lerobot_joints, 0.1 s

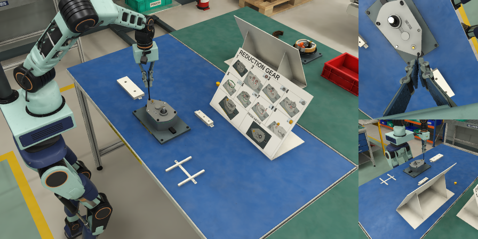R joints 61 40 68 115 -45 57 -41, 455 -63 167, 0 1 -100, -94 33 0, 4. Torso joints 423. Base. Camera -128 -1152 1057, 42 61 -67, 82 -57 -1
{"j1.pos": 61.2, "j2.pos": 40.2, "j3.pos": 68.3, "j4.pos": 114.8, "j5.pos": -45.1, "j6.pos": 57.2, "j7.pos": -41.2, "grip.pos": 3, "t1.pos": 423.3, "forward.pos": 0.0, "left.pos": 0.0, "turn_left.pos": 0.0}

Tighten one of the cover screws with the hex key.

{"j1.pos": 60.9, "j2.pos": 40.5, "j3.pos": 67.8, "j4.pos": 115.1, "j5.pos": -45.5, "j6.pos": 56.7, "j7.pos": -40.9, "grip.pos": 0, "t1.pos": 423.3, "forward.pos": -0.2, "left.pos": -0.1, "turn_left.pos": 0.0}
